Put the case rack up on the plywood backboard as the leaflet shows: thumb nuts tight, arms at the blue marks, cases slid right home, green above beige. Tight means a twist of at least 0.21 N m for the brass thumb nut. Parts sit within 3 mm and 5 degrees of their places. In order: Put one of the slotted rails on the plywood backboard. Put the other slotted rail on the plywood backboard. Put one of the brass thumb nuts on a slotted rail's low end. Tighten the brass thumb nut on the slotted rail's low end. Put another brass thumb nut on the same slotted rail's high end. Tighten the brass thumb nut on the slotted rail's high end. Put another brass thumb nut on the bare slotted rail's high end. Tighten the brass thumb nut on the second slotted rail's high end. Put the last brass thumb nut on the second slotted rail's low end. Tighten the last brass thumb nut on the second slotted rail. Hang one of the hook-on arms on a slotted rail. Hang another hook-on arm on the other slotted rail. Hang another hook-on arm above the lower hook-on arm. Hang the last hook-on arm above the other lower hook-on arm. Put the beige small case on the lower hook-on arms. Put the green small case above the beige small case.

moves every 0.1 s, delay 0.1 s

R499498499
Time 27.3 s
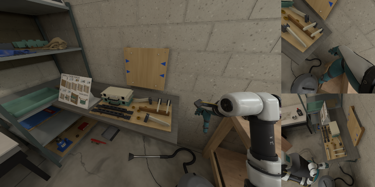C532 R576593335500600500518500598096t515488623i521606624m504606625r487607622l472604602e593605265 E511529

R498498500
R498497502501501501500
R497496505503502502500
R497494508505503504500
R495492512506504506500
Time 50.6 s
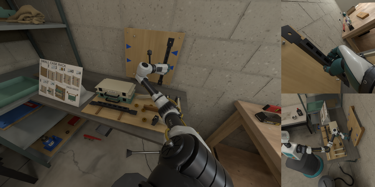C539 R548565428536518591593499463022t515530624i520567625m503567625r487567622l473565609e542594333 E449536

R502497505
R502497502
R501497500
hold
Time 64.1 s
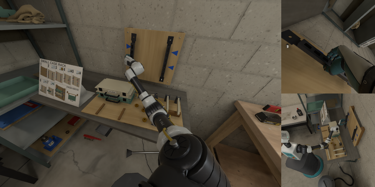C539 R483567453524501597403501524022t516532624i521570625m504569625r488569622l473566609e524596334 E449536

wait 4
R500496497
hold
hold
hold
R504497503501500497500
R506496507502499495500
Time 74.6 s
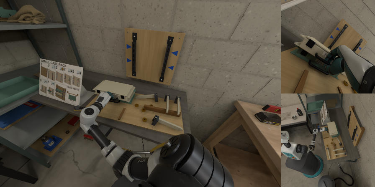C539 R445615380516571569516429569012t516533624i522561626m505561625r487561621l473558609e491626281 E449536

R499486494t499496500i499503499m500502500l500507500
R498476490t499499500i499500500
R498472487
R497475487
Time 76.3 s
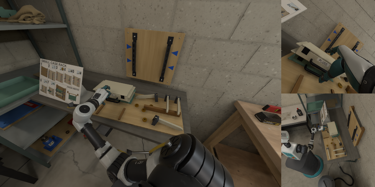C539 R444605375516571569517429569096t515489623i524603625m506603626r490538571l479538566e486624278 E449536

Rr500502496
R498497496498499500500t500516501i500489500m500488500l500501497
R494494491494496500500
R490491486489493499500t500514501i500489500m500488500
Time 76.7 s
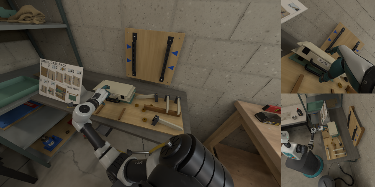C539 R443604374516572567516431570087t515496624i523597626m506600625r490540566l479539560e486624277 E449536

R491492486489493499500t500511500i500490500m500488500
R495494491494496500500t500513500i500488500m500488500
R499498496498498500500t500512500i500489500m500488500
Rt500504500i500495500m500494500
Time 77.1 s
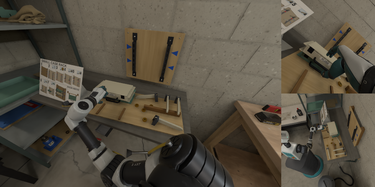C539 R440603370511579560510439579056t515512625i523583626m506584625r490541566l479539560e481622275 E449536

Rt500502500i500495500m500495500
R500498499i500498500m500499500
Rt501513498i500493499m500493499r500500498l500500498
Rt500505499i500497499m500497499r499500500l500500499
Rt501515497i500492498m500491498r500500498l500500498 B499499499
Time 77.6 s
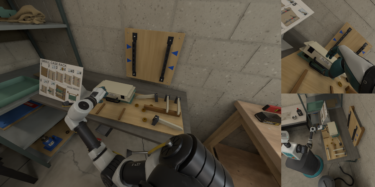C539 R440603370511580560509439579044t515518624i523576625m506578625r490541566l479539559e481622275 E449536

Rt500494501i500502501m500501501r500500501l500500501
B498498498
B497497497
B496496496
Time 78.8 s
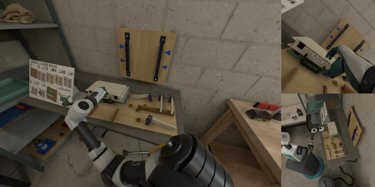C539 R440603370511579560509439579043t515517624i523576626m506576625r490540566l479539559e481622275 E449536

B492492492
B492492492
B493492492
B493492492
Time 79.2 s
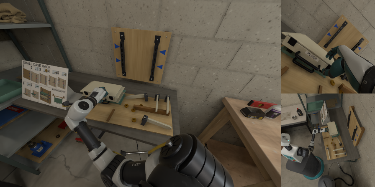C539 R440603370511580560509439579043t515517624i523576626m506576625r490540566l479539559e481622275 E449536

B493493492
B492493493
B493493493
B494493494
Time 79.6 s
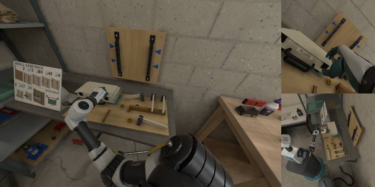C539 R440603370511580560509439579043t515517624i523576626m506576625r490540566l479539559e481622275 E449536

B494494494
B495495495
B495495495
B496496496
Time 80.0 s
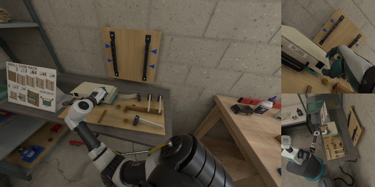C539 R440603370511580560509439579043t515517624i523576626m506576625r490540566l479539559e481622275 E449536

B497497497
B498497497
B498498498
hold
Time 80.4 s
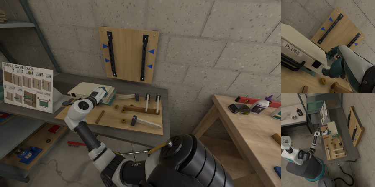C539 R440603370511579560509439579043t515517624i523576626m506576625r490540566l479539559e481622275 E449536

hold
hold
B499499499
hold
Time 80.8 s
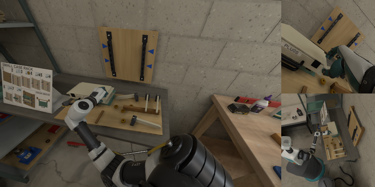C539 R440603370511579560509439579043t515517624i523576626m506576625r490540566l479539559e481622275 E449536

hold
B499499499
B498498498
B498498498
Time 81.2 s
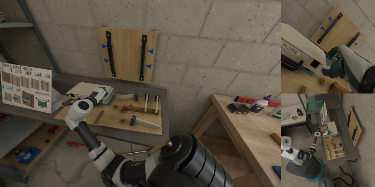C539 R440603370511579560509439579043t515517624i523576626m506576625r490540566l479539559e481622275 E449536

B498498498
B498498498
B498497497
B497497497
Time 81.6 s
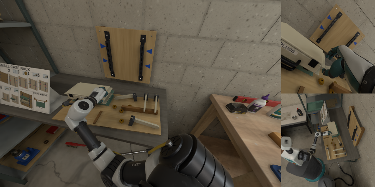C539 R440603370511580560509439579043t515517624i523576626m506576625r490540566l479539559e481622275 E449536

B497497497
B497497497
B497497497
B497497497
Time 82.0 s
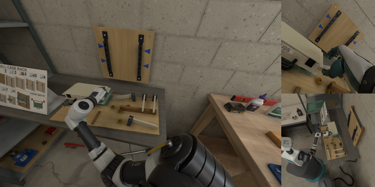C539 R440603370511579560509439579043t515517624i523576626m506576625r490540566l479539559e481622275 E449536

B497496496
B496496496
B496496496
B496496496
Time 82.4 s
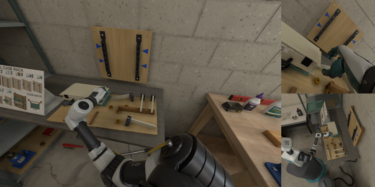C539 R440603370511580560509439579043t515517624i523576626m506576625r490540566l479539559e481622275 E449536

B500500501
hold
hold
hold
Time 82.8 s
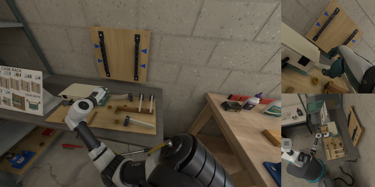C539 R440603370511580560509439579043t515517624i523576626m506576625r490540566l479539559e481622275 E449536

hold
hold
hold
hold
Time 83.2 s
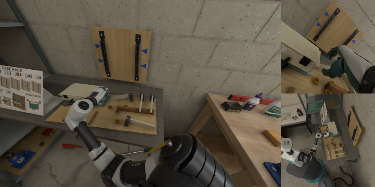C539 R440603370511580560509439579043t515517624i523576626m506576625r490540566l479539559e481622275 E449536

hold
hold
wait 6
B501501501
B503503503
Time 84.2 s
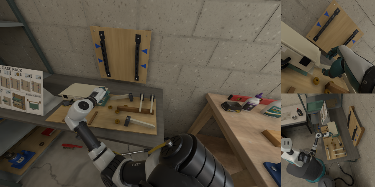C539 R440603370511580560509439579043t515517624i523576626m506576625r490540566l479539559e481622275 E449536

B504504504
B503503503
R501499498 B500500500
R512505498495500502500
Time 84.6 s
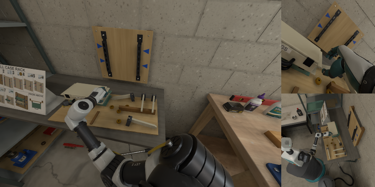C539 R440603370511579560509439579043t515517624i523576626m506576625r490540566l479539559e482622275 E449536

R523513498490500503500
R524523498484499504500
R518531499481497504500
R513530499482497503500
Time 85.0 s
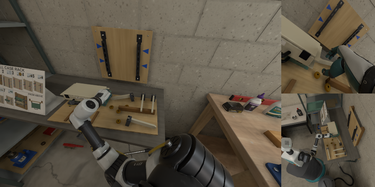C539 R446609369508587549511450586043t515517624i523576626m506576625r490540566l479539559e485624276 E449536

R511523499486497502500
R507513498491498501500
hold
hold
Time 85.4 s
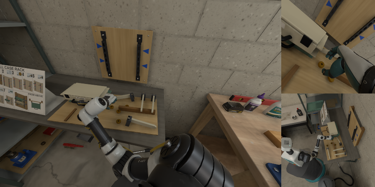C539 R451620369503595531508469595043t515517624i523576626m506576625r490540566l479539559e491626281 E449536

hold
R500498499
hold
hold
R502499500
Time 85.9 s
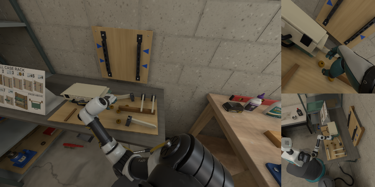C539 R451620369503595530508470595043t515517624i523576626m506576625r490540566l479539559e491626281 E449536

hold
hold
hold
R500496498
R500490498e501492501
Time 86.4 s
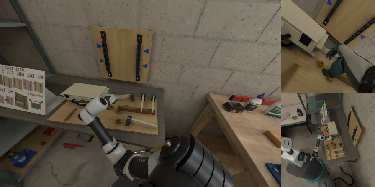C539 R451620369503595530508470595043t515517625i523576626m506576625r490540566l479539559e491626281 E449536

R500480499e502482501
R500472499e502474501
R501470498e501473501
R501472498e501474501
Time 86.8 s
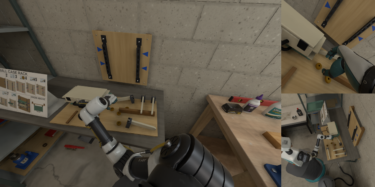C538 R450619370503595531508469595043t515517624i523576626m506576625r490540566l479539559e490626283 E449536

R500475499e502475501
R500479499e504476500
R500486499e506479498
R500494499
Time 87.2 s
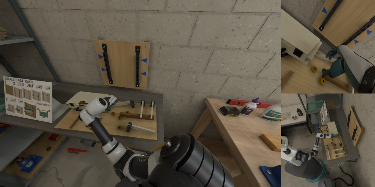C537 R447618372503595530508470595043t515517624i523576626m506576625r490540566l479539559e487625285 E449536

hold
hold
hold
hold
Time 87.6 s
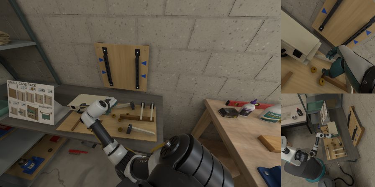C537 R447621373503595530508470595043t515517625i523576626m506576625r490540566l479539559e488626285 E449536

R499505501495497500500
R498515504489494500500
R499524508484491500500
R500527509483490500500
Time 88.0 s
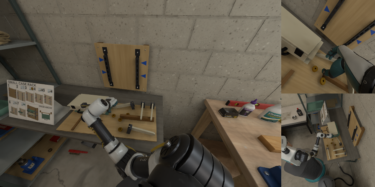C537 R446624374502597524504476597043t515517625i523576626m506576625r490540566l479539559e489626288 E449536

R500525509484491500500
R500518507487493501500
R500508503
R499501500
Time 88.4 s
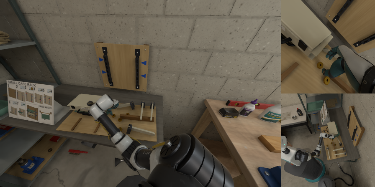C537 R446635376500600502492498600043t515517624i523576626m506576625r490540566l479539559e494624297 E449536

R499498498500500500500
hold
hold
R500509499
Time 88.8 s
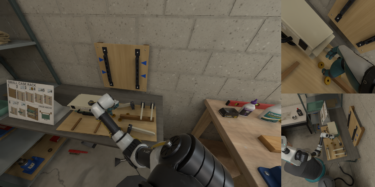C537 R446636377500600500491500600043t515517624i523576626m506576625r490540566l479539559e494624298 E449536

R500520499
R500524499
R500519499
R500515499
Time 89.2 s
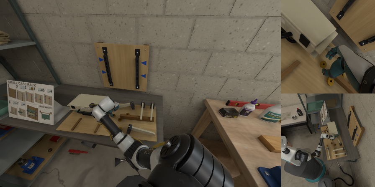C537 R446642377500600500491500600043t515517625i523576626m506576625r490540566l479539559e496625296 E449536

R500512498
R500507498
hold
hold
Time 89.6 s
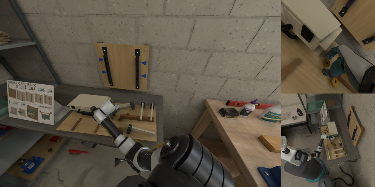C537 R446648377500600500491500600043t515517625i523576626m506576625r490540566l479539559e498627295 E449536

hold
hold
hold
R499497499
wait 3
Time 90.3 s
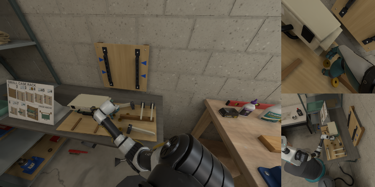C537 R445648377500600500491500600043t515517625i523576626m506576625r490540566l479539559e497626295 E449536

Rt500506500i500494500m500495500
R501499500
Rt500506500i500493500m500495500
Rt500505500i500493500m500495500
Rt499504500i500493500m500495500
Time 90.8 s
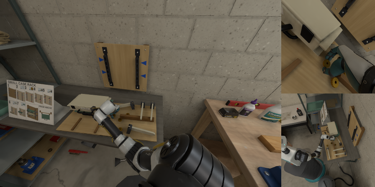C537 R446648377500600500491500600032t516523625i523569626m506571626r490540566l479539559e497626295 E449536

Rt499505500i500493500m500494500
Rt500499500i500498499m500494500
Rt500502500i500496499m500499500
Rt502518495i499490497m500494497r500500499l500500499
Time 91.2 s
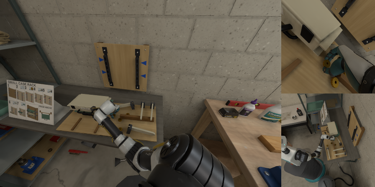C537 R446648377500600500491500600026t515524625i524564626m506565626r490540566l479539559e497626295 E449536

Rt503533488i498484495m499488494r500500497l500500497
Rt504537484i497482493m499484492l501500497
R500491498t505536485i497481493r500500497
R500478498i497480492m500482492r500500497l501501498
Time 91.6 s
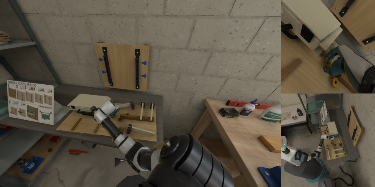C537 R446648377500600500491500600021t514528624i524563626m506566625r490540563l479539557e498626295 E449536

R502466502501497497500t505535485l500500498
R507460506502493493500r500500497l500500498
R511465512504488488500t506538483i495480492m498481491r500500497l500500498
R514477516505484484500t506539482m498480491l500501498
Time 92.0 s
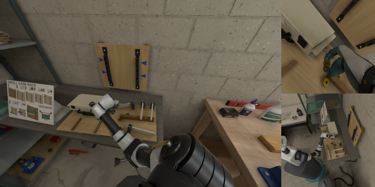C537 R447636379506600502485499599021t514528624i526561625m507565625r491540560l479540554e495624299 E449536

R516487519506481481500r500501497l500501498
R515491520506480480500t507539482i495479492l500501498
R515492520506479480500
R514491519506479480500r499501499l500501499
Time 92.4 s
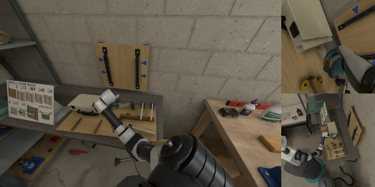C537 R454631387529594514459499591021t514528624i525562626m506565625r491541557l478541552e496621304 E449536

R515491519506480480500
R514492520507480480500
R515494520507480480500i495478491r500502499
R516495520506480480500
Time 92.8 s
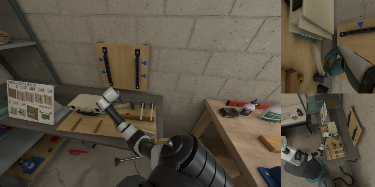C537 R461628397548581533436506576021t515528624i525562626m506565625r490542556l478542551e498620308 E449536

R516496520506481480500
R517498521506481480500
R518500521506481479500
R518499520506480479500
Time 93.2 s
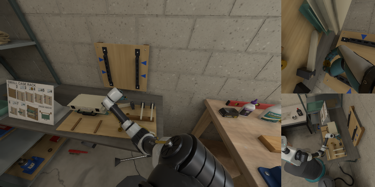C537 R468627406557563553421522558021t517527624i522563626m506564625r490543556l478542551e504620311 E449536

R518499520506480479500
R518499521506481479500t503540482m500482492
R519500522505481479500
R519499522505481479500
